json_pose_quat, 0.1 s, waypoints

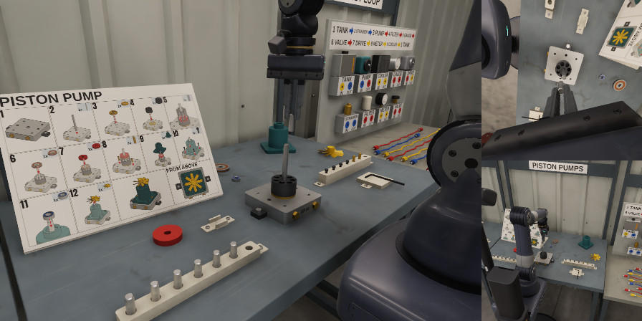R 401 -1 221, 0 0 -100, 87 50 1, 10. Base. Camera -19 519 352, 70 -62 -34, -66 -75 1
{"arm": {"position": [0.401, -0.001, 0.221], "rotation": [0.000, 0.499, 0.866, 0.003], "gripper": 0.010}, "base": [0.000, 0.000, 0.000]}

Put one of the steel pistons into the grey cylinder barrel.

{"arm": {"position": [0.407, -0.015, 0.219], "rotation": [0.002, 0.503, 0.864, 0.000], "gripper": 0.000}}
